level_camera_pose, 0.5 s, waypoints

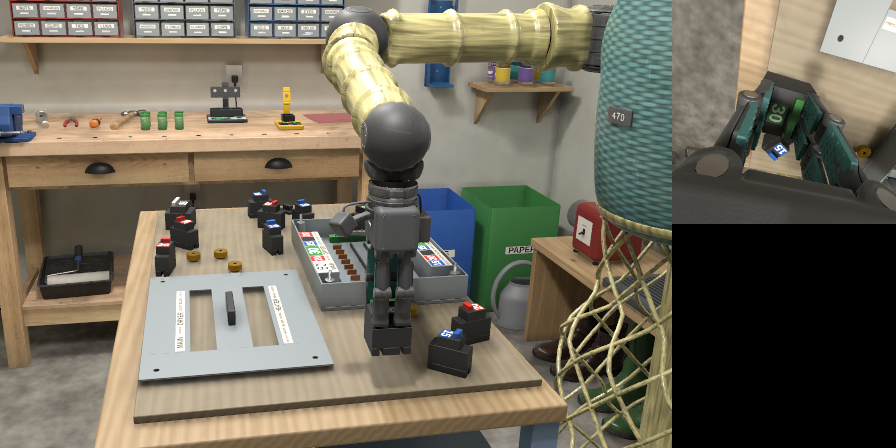R 77 402 891, 0 100 0, -15 0 99, 33. Base. Camera 528, 1 31 95, 100 -2 0
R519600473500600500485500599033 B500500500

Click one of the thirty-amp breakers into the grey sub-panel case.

R519596474500600500483500599024
